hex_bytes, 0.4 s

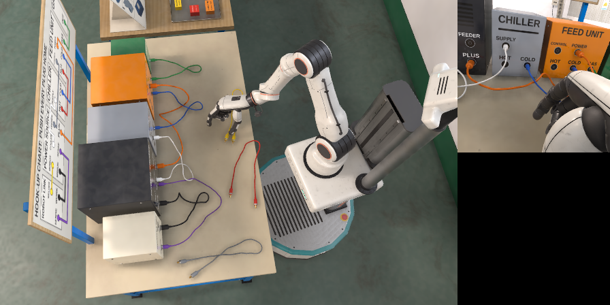R 4 1628 788, -30 86 -40, -93 -18 31, 55, tips 21 14 176, 21 119 178, 9 62 105, -14 57 94, -30 56 84. Base. Camera 1683, 2 93 38, 100 -3 0

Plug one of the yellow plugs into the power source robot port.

7D17879027F28017F7980800800800800800800800800800800800800800800800800800800
